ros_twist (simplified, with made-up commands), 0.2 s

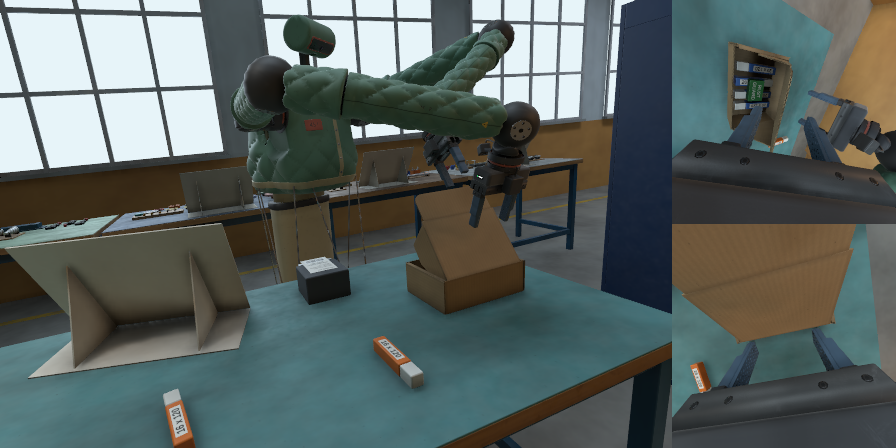R 866 -13 1005, -31 6 -95, 19 98 0, 76. L 721 53 1087, 58 -12 -81, 79 -15 59, 60. Base. Camera 1352 -713 1203, -83 51 -22, 54 84 -10

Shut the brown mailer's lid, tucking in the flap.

right_twist: {linear: {x: -0.002, y: 0.001, z: 0.001}, angular: {x: 0.00, y: 0.00, z: 0.00}}
right_gripper: {position: 0.076}
left_twist: {linear: {x: 0.057, y: -0.011, z: -0.083}, angular: {x: 0.00, y: 0.00, z: -0.02}}
left_gripper: {position: 0.049}
cmd_vel: {linear: {x: 0.000, y: 0.000}, angular: {z: 0.00}}
